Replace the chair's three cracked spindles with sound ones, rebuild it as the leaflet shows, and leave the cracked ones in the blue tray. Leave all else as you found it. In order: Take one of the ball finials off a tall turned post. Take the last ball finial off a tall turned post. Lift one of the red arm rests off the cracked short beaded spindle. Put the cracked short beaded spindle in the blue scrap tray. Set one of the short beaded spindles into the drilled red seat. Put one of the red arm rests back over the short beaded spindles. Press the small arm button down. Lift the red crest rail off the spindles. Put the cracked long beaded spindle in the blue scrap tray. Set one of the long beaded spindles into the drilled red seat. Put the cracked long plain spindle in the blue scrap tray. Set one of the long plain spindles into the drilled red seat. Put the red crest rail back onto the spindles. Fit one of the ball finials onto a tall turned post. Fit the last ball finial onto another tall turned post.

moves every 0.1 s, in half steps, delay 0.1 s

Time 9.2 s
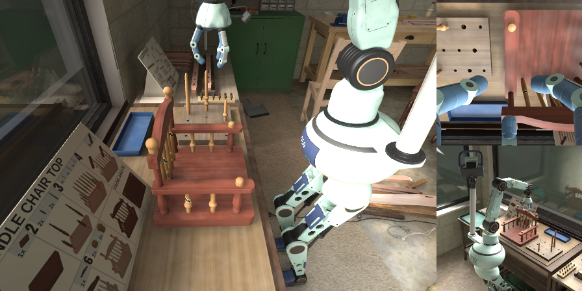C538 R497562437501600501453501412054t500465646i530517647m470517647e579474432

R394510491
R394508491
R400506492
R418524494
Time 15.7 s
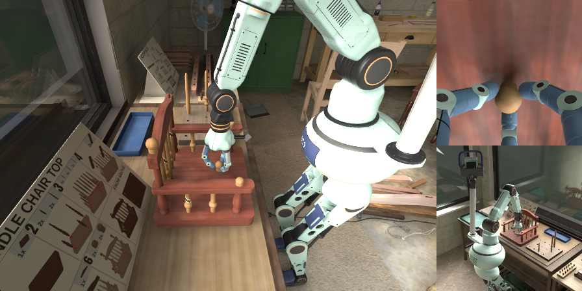C538 R507642409500600500452500412026t500477646i518511646m482511646e542500418

Rt500495501m494503500
Rt500499500m496502500
Rt500501500m499501500
Rt500501500
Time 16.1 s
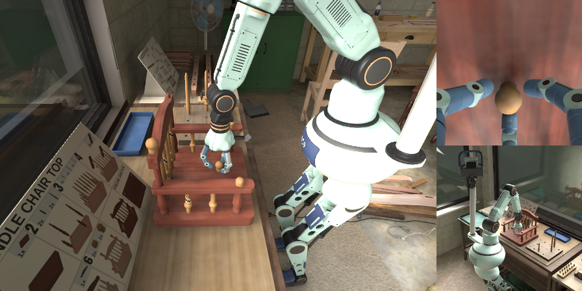C538 R507642409500600500452501412038t500473646i523514646m477514646e542500418

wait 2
R500472500t500492500i507503500m493504500
R499444498
R491424487i506503500
R481416472
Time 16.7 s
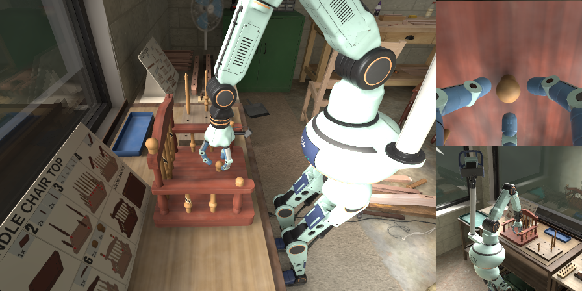C538 R507634409500600500452500412051t500466646i529516647m471517646e549494418

R473414460
R471418454
R471416451
R472414450
